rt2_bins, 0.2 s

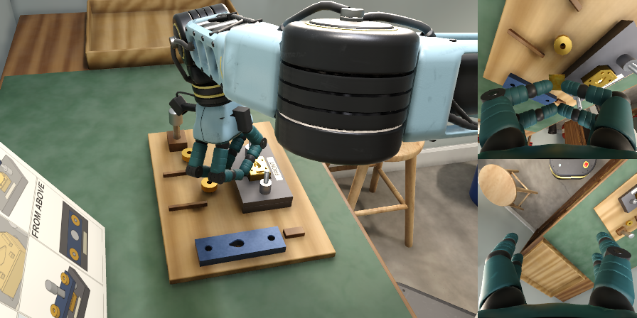R 499 -147 1115, 0 0 -100, 0 100 0, 112, tips 19 -66 131, 19 66 131, -19 66 131, -19 -66 131. L 417 273 870, -25 4 -97, -15 -99 0, 9, tips 19 12 109, 19 -14 109, -19 -7 108, -19 7 108. Camera 179 743 1334, 34 -70 -63, -88 -47 4

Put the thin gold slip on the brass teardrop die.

0 128 128 128 128 128 128 0 128 128 128 128 128 128 128 128 128 128 128 128 124 115 134 128 129 89 255 128 128 128 128 128 128 128 128 128 128 128 128
